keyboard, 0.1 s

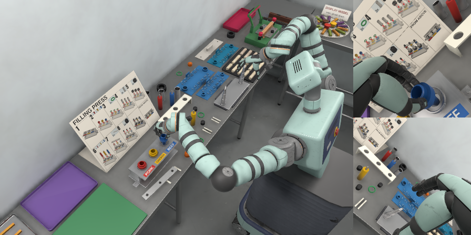R 322 837 1013, 0 100 0, -80 0 60, 81, tips 13 -10 103, 18 89 104, 3 90 105. L -61 1039 819, 2 100 2, 80 -1 -59, 21, tips 13 -22 104, 18 -56 106, 3 -55 105. Base. Camera 1181, 0 75 67, 100 0 0

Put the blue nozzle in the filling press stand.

L> f8 x15
